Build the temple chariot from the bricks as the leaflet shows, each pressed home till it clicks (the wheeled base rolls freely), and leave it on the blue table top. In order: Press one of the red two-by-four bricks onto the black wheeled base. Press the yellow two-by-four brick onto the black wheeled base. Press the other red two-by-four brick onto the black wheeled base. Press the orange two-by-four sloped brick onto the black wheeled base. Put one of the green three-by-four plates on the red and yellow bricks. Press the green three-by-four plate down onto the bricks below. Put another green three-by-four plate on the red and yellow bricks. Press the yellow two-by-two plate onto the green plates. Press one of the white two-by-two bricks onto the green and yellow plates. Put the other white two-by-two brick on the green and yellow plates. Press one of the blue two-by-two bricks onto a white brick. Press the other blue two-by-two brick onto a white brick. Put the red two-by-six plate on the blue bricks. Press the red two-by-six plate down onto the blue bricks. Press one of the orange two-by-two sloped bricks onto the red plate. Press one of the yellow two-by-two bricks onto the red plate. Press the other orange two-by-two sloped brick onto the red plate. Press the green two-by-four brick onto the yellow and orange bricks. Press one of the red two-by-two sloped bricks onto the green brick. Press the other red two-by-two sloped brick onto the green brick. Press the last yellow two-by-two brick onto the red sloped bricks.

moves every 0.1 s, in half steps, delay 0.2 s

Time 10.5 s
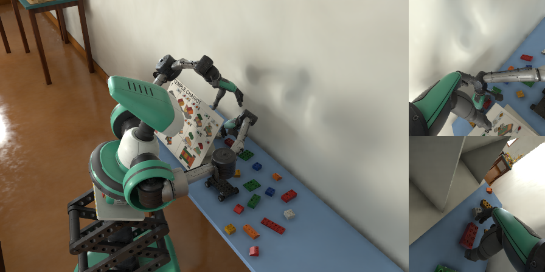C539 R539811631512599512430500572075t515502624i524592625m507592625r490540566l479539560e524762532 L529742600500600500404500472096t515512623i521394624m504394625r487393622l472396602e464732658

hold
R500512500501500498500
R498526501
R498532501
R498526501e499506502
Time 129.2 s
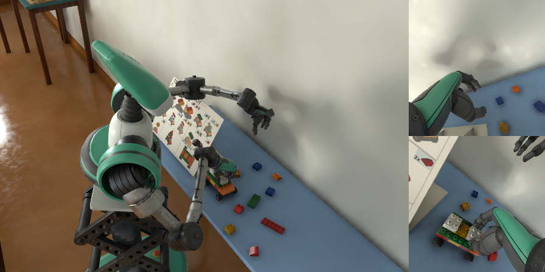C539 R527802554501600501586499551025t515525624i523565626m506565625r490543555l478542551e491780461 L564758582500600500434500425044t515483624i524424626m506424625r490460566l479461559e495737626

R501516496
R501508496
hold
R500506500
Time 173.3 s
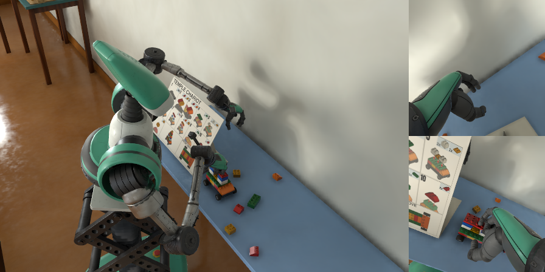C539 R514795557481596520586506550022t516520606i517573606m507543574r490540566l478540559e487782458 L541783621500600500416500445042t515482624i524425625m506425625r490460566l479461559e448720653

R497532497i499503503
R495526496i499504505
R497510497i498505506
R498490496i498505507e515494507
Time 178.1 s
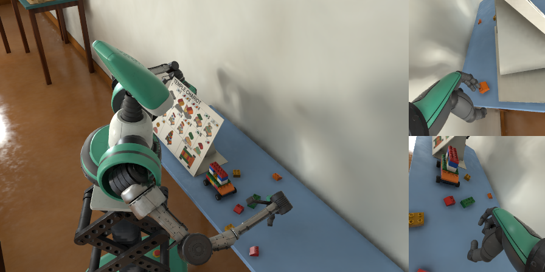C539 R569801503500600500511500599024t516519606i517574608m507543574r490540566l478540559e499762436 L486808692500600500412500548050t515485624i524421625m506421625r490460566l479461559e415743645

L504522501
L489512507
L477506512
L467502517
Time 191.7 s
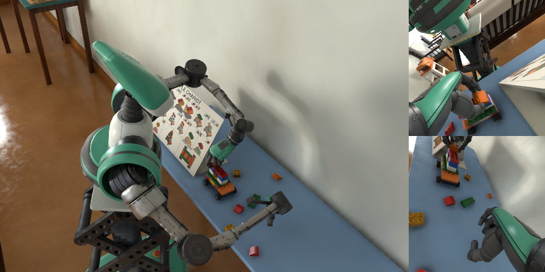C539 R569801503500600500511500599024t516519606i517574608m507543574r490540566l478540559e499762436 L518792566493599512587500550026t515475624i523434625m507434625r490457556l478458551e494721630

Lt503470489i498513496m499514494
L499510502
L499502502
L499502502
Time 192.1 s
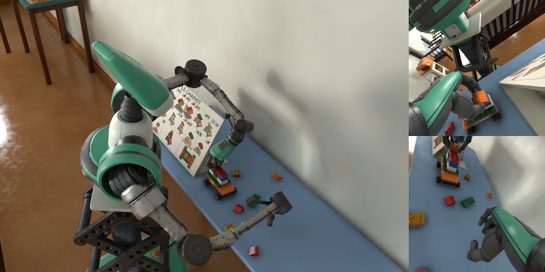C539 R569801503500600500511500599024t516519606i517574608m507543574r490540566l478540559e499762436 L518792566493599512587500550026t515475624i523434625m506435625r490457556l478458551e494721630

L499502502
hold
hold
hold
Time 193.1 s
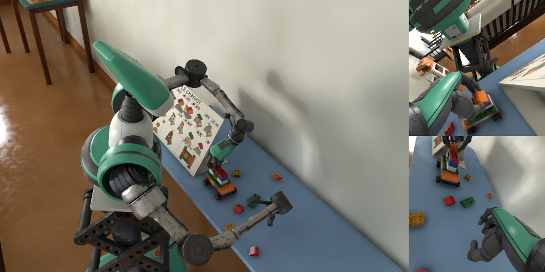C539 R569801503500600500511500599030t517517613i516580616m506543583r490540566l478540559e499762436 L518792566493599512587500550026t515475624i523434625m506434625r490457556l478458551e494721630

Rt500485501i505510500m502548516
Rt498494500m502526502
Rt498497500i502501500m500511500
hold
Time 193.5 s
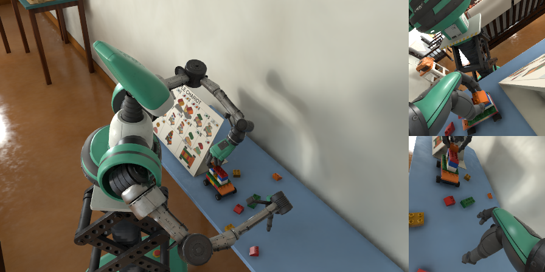C539 R569801503500600500511500599096t517490623i523605624m506600626r490540566l478540559e499762436 L518792566493599512587500550026t515475624i523434625m506434625r490457556l478458551e494722630

Rm500502500
Rt500502501m500500499 Lt503472491i499512496
R495500512500498500500t500510501i500494501m500494499 Lt501486497i500506499m500507498
R490502531t500516501i500489501m500488500 L500500500t500501500i499500500m500500501
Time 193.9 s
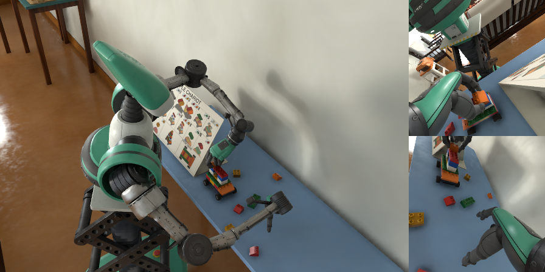C539 R569801503500600500511500599096t515488623i524606624m506606625r490540566l478540559e499762436 L518792566493599512587500550026t515475624i523434625m506434625r490457556l478458551e494722630

R481504557500496500500i500488501m500487501 Li500499500m500499500
R471506581500496500500t500511500i500488500m500487501 L499498502t500501500i500498500m500498500
R465508601500494500500i500489500m500488500 L499486502t500501500i500498500m500498499
R462508614500494500500t500507500i500499500m500499500 L500470500t500503500i500497500m500497500e497482503
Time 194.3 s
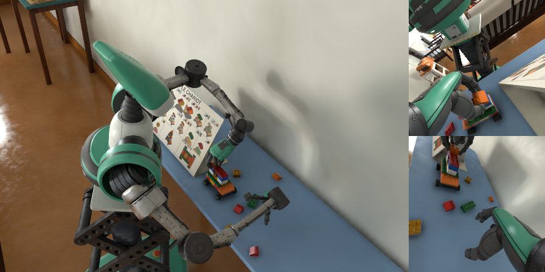C539 R566802513500600500509500600072t515505624i524592626m506592626r490540566l478540559e500764440 L518792566493599512587500550030t515477624i523432625m506433625r490457556l478458551e494721630

R458508621501494498500t500517499i500496500m500495499r500500498l501500498 L495448509498500499500t500505500i500494500m500493500r500501502l500501501e487470512
R457508623501494498500t500502500i500496500m500497500r500500501l501499500 L488426524497500497500t500504500r500502506l501502505
R457508623501494498500t500506500i500494500m500493500r500500499l501500500 L479408540495500496500t500502500r500501504l500502504
R455510625500494500500t500493500i500498500m500499500r500500501l500500501 L471402556494500498500r500501507l501502506
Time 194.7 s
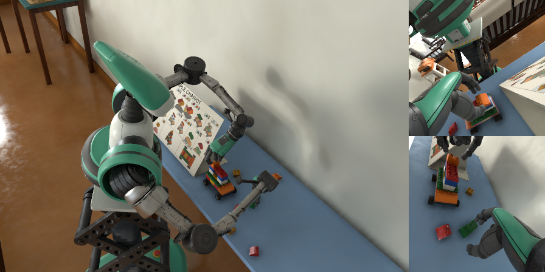C539 R559803534500600500505500600054t515517624i524586626m506586625r490540565l479540559e502767449 L518785567493599512586500550038t515481624i523428625m506427625r490458557l478459551e493718631

R457508623500494500500 L467398567494500498500
R456508620501494498500r500500501 L466398571493500496500r500501505l501500504e420476548
R460510610501494498500 L464396571493500496500r500500502l500500502
R464512598501494498500 L464396571494500498500
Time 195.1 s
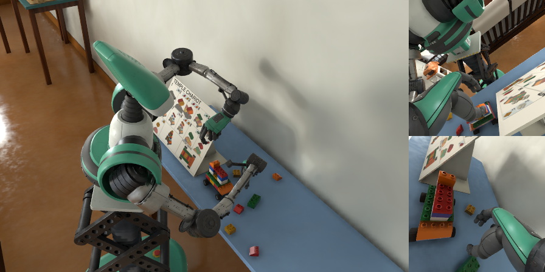C539 R549806562499600499500501600056t515512624i524583626m506583625r490540566l479539559e505768470 L511762581497600506586500550042t515482624i523426625m506425625r490460565l479461559e476712643

R474516575 L465404567494502498500
R483518548501498498500e500494534 L470416561494502498500
R492516522e505494512 L477438549496500499500
R498508509 L484464534
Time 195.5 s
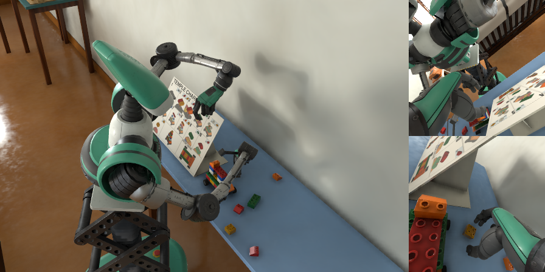C539 R543809578500600499497501600057t515511624i524583626m506583625r490540566l479539559e504766482 L504743594500600501587500550042t515482624i523426625m506425625r490460566l478461560e462711649

L492484519499500502500
hold
hold
hold
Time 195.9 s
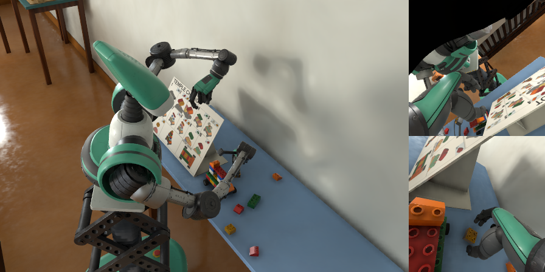C539 R543810579500600500497500600057t515511624i524583626m506583625r490540566l479539559e505766483 L502738599500600499587500550042t515482624i523426625m506425625r490460566l478461560e459712650

hold
R501502498t500501500
R503514500t500506500i500495500m500495500e504494498
R503528500e507490498
R503532500i500495500m500495500e506490500
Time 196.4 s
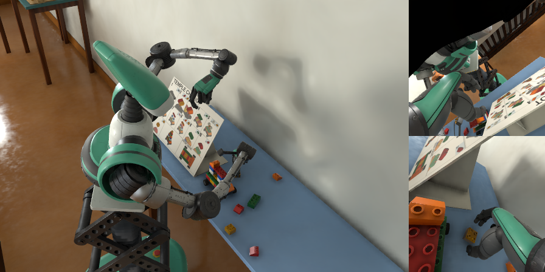C539 R543811579500600500497500600055t515512624i524582626m506583625r490540566l479539559e505765483 L502738599500600500587500550042t515482624i523426625m506425625r490460566l478461560e459711650

R501528498t500504500i500495500m500495500e503496500
R500516500i500494500m500495500
Rt500503500i500494500m500495500
Rt500503500i500494500m500495500
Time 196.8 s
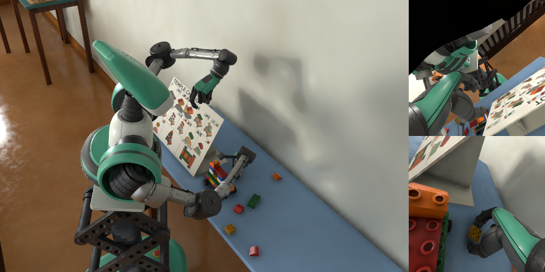C539 R544816579500600500497500600042t515518624i524575626m506575625r490540566l479539559e506764483 L502738599500600500587500550042t515482624i523426625m506425625r490460566l478461560e459711650

Rt500504500i500494500m500495500
Ri500494500m500495500
Rt500504500i500494500m500495500
Rt500504500i500494500m500495500
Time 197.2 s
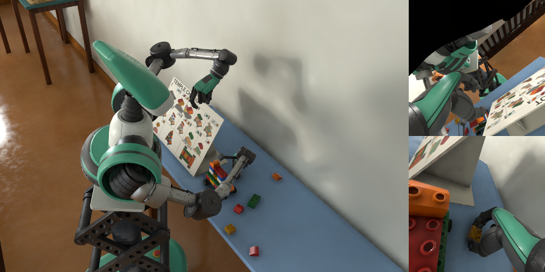C539 R544816579500600500497500600031t515522624i524567626m506569625r490540566l479539559e506764483 L502738599500600500587500550042t515482624i523426625m506425625r490460566l478461560e459711650

R500496500t500499500i500499499m500495500
R498478499500502500500t500505499i499495498m500498499e512488489
R497454495500506500500t501518496i499491497m500494497r500500498l500500498
R486426486500522500500t503529491i498486496m500490495r500500497
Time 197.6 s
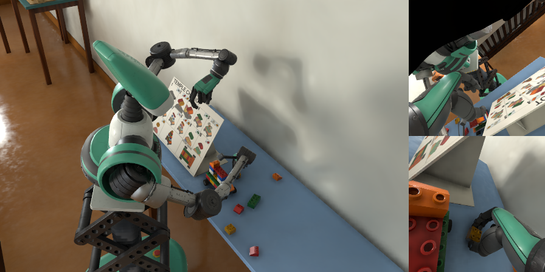C539 R544815579500600500497500600029t515521624i524564625m506565626r490540566l479539559e507764482 L502738599500600500587500550042t515482624i523426625m506425625r490460566l478461560e459711650

R472408474500540500500t503531490i498485495m500488495l501500497
R461392462500558500500t503530490i497484495m499487495r500500497
R454386456500568500500r500500497l501501498
R451382453500574500500l500500498
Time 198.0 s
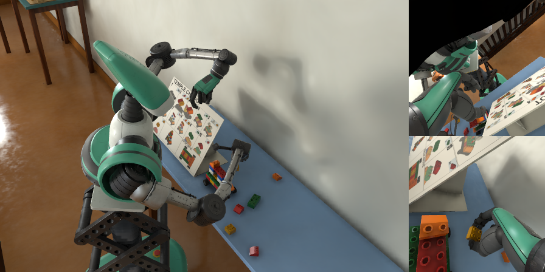C539 R540801575500600500516500599026t515524624i524564625m507565625r490540563l479539557e509762475 L502738599500600499587501550042t515482624i523426625m506425625r490460566l478461560e459711650

R449386452500576500500r500500497l500500498
R449408449499580502500
R450444450499578502500i498483494r500501497l500501498e509484508
R463510463497556500500e507490495
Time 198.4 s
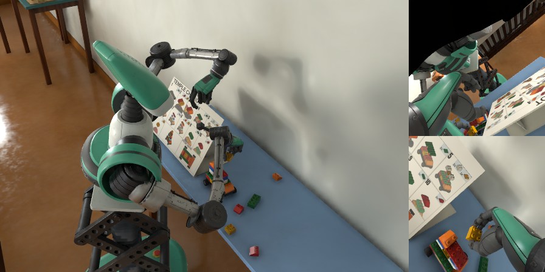C539 R529776564500600501568499573026t515524624i523564626m506565625r490540560l479540554e510760466 L502738599500600499587501550042t515482624i523426625m506425625r490460566l478461560e459711650

R478564479497532500500e494508485
R492580491r500501498l500501498
R497560497
R498532499
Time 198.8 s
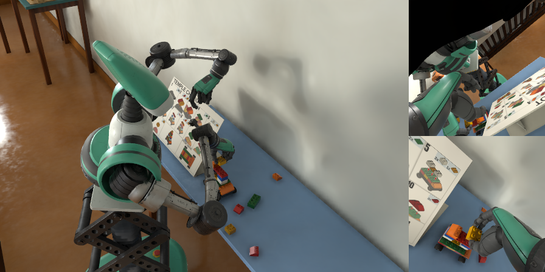C539 R523784559500600501586500552026t515524624i523564626m506565625r490541557l478541552e509761464 L502738599500600500587500550042t515482624i523426625m506425625r490460566l478461560e459711650

Rr499502499
hold
hold
hold
hold
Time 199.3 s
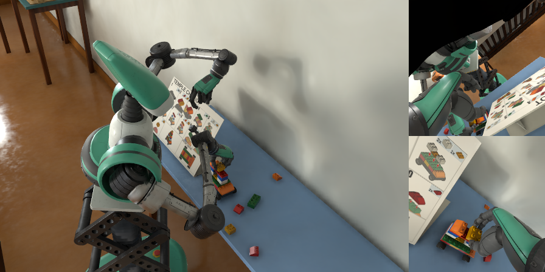C539 R523788559500600500585500552026t515524624i523564626m506565625r490543556l478542551e508763463 L502738599500600500587500550042t515482624i523426625m506425625r490460566l478461560e459711650

hold
R499502507500502500500
R497506513500504500500
R496508515500506500500
R495508512
R498506506
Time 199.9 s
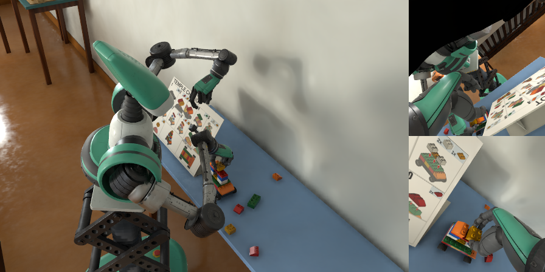C539 R523789561500600500587500550026t515524624i523564626m506565625r490543556l478542551e508763466 L502738599500600500587500550042t515482624i523426625m506425625r490460566l478461560e459711650

R499504502
R500504500
R500504500
R497504497
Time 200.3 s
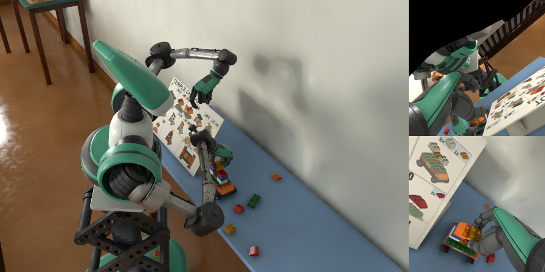C539 R522790562500600500587500549026t515524624i523564626m506565625r490543556l478542551e508764466 L502738599500600500587500550042t515482624i523426625m506425625r490460566l478461560e459711650

R494502498
R497504497
R500506500
R503512500
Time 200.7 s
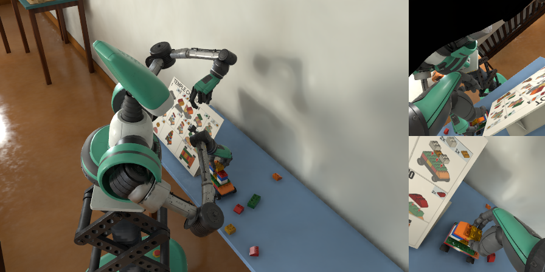C539 R522790561500600500587500549026t515524624i523564626m506565625r490543556l478542551e507764466 L502738599500600500587500550042t515482624i523426625m506425625r490460566l478461560e459711650

R501518498
R501522498
R501522498
R501520498
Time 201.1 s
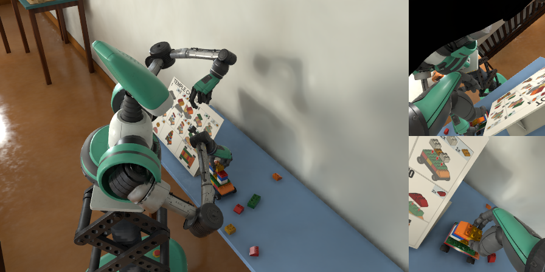C539 R522792561500600501587500549025t515524624i523564625m506565625r490543556l478542551e507765466 L502738599500600500587500550042t515482624i523426625m506425625r490460566l478461560e459711650

R501518498
R501512498
R501504498
R501504498
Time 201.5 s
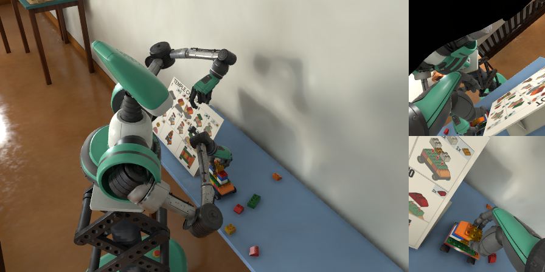C539 R522792562500600501587500549025t515524624i523564625m506565624r490543556l478542551e507765466 L502738599500600500587500550042t515482624i523426625m506425625r490460566l478461560e459711650

hold
hold
R501502498t502523493i499488496m500490496
Rt501508499i500496499m500497499
R500500500t500499500i500501500m500501500
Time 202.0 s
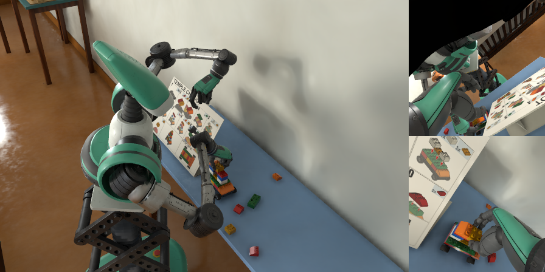C539 R522791561500600500587500549026t515524624i523564625m506565625r490543556l478542551e507765466 L502738599500600500587500550042t515482624i523426625m506425625r490460566l478461560e459711650

R500494500t500499500
R500480500t500499500i499502500m500502500
R500460500t500498500i500502500m500502500e514482509
R500434500t500495500i500507500m500506500r500499501l500499501e518472515
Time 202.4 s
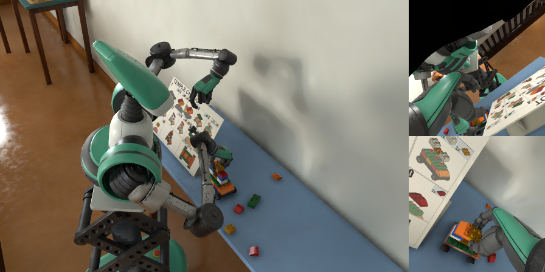C539 R522791561499600500587500549030t515521624i524566626m506567625r490543556l478542551e507764466 L502738599500600500587500550042t515482624i523426625m506425625r490460566l478461560e459711650

R502420501t500494500i500509500m500508500r500499502e520470520
R499442502t500497500r500498506l501498505
Rr500499504l501499504
R500498500t500501500l501498504
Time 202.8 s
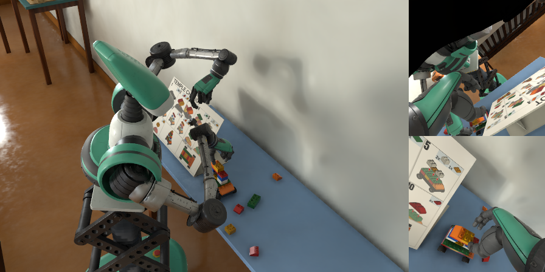C539 R522778561500600501587500549042t515517624i523574626m506574625r490542557l478541552e511759469 L502738599500600500587500550042t515482624i523426625m506425625r490460566l478461560e459711650

Rr500498503l500500504
Rr500498503
Rr500499503
Rr500500502l501500501
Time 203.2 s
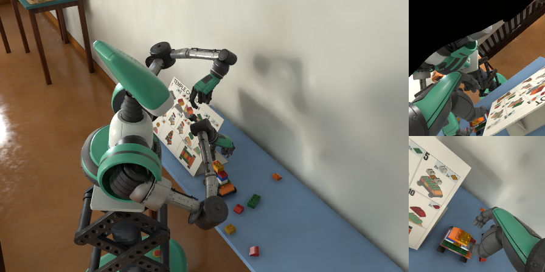C539 R522777561500600500587500549044t515517624i523576626m506576625r490540562l478539558e511759469 L502738599500600500587500550042t515482624i523426625m506425625r490460566l478461560e459711650

B499502496
Rr500501501 B496506483
Rr500501501 B492513464
B488519448
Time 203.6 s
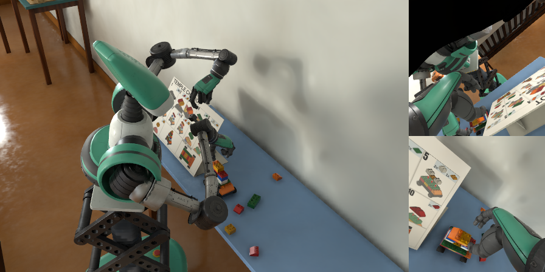C539 R523777560500600500588500548043t515517624i523576626m506576625r490539565l479539559e509759469 L503738598500600500588500548042t515482624i523426625m506425625r490460566l478461560e460711650

B486522438
B486523436
B488521441
B490516454
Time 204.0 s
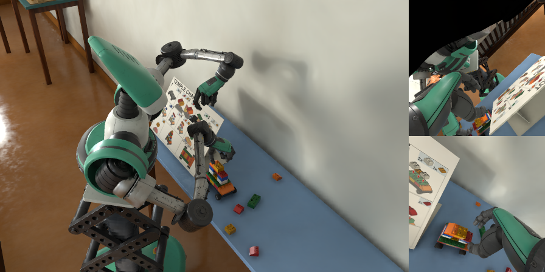C539 R521777554500600500594500533043t515517624i523576626m506576625r490540566l479539559e494759465 L508738594500600500594500534042t515482624i523426625m506425625r490460566l478461560e475711652

B494509472
hold
hold
hold
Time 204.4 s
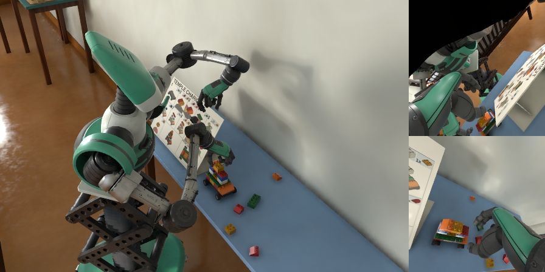C539 R521777550500600500597500525043t515517624i523576626m506576625r490540566l479539559e486759464 L511738592500600500597500525042t515482624i523426625m506425625r490460566l478461560e483711652

hold
hold
R502496490 L514512498500488500500t500503500i500496500m500497500
R508496473 L534528494500476500500t500508500i500491500m500492500
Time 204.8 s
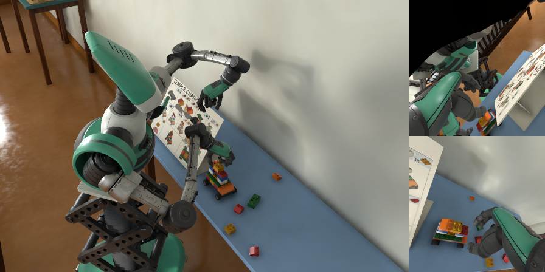C539 R521777550500600500597500525043t515517624i523576626m506576625r490540566l479539559e486759464 L511738591500600500597500525042t515482624i523426625m506425625r490460566l478461560e483711652

R518514447 L556548488500460500500t500507500
R529534423 L573560485500448500500
R534552403 L587572483500438500500
R536556393 L596578483501432498500
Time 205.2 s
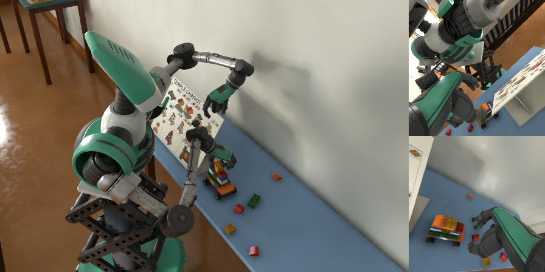C539 R524780541500600500597500525043t515517624i523576626m506576625r490540566l479539559e482760456 L521747590499600500587501549057t515489624i523417625m506417625r490460566l478461560e485713652

R536560389 L599582482501428498500
R534558392e440492420 L601584483501426498500e518508489
R532554402 L601584481501426498500
R527548418 L601582481502426496500
